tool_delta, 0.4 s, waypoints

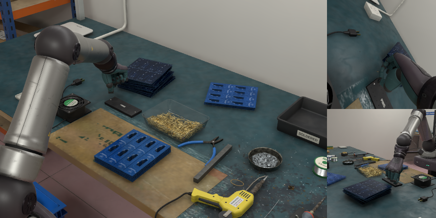R -178 798 1402, 7 100 1, 15 -2 99, 0, tips 17 40 106, 20 50 107, 7 44 68, -10 41 61, -21 40 55. Base. Camera 821, 0 53 85, 100 1 0

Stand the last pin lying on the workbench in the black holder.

R446446494498467490500t500503499i500497499m500500500r500500499l500500500 B500500500
